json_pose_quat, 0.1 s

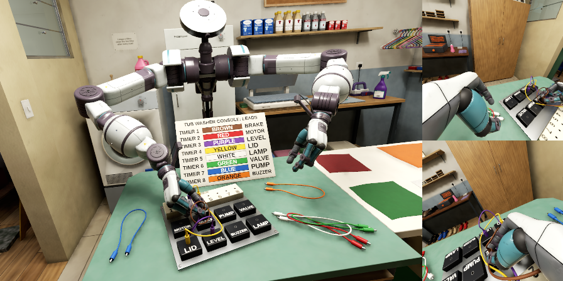R 811 -118 61, 25 76 -60, 92 -38 -10, 0, tips 20 43 153, 24 69 156, 9 56 78. L 776 210 174, -4 -57 -82, -100 9 -1, 21, tips 21 -29 153, 23 -87 155, 9 -55 93. Base. Camera 1442 -127 536, -93 8 -35, 11 99 -7
{"right": {"position": [0.811, -0.118, 0.061], "rotation": [0.284, -0.758, -0.477, -0.342], "gripper": 0.000, "thumb": [0.020, 0.043, 0.153], "index": [0.024, 0.069, 0.156], "middle": [0.009, 0.056, 0.078]}, "left": {"position": [0.776, 0.210, 0.174], "rotation": [0.216, 0.641, -0.707, 0.205], "gripper": 0.021, "thumb": [0.021, -0.029, 0.153], "index": [0.023, -0.087, 0.155], "middle": [0.009, -0.055, 0.093]}, "base": [0.000, 0.000, 0.000]}

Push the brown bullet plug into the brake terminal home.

{"right": {"position": [0.811, -0.121, 0.059], "rotation": [0.262, -0.769, -0.486, -0.321], "thumb": [0.023, 0.064, 0.146], "index": [0.028, 0.047, 0.147], "middle": [0.009, 0.055, 0.079]}, "left": {"position": [0.776, 0.209, 0.175], "thumb": [0.022, -0.029, 0.153]}}
